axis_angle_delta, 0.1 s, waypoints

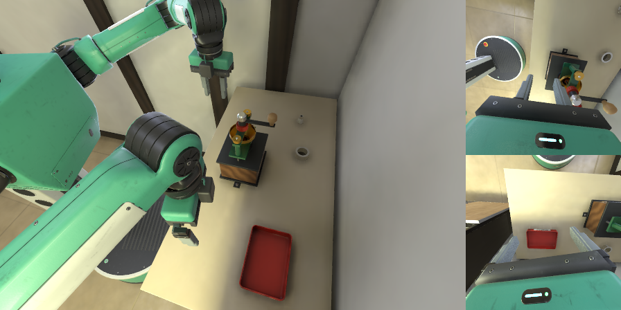R 579 -219 1067, 0 0 -100, 0 100 0, 110. L 573 156 1078, -2 -1 -100, 97 -24 -1, 44. Base. Camera 688 -379 1474, -9 60 -80, 100 7 -6

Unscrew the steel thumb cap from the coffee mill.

right position: 0.0 0.0 0.0
left position: 2.7 -2.5 1.6; rotation: 0.00 -0.01 -1.00 38.7
base: 0.1 0.0 0.0
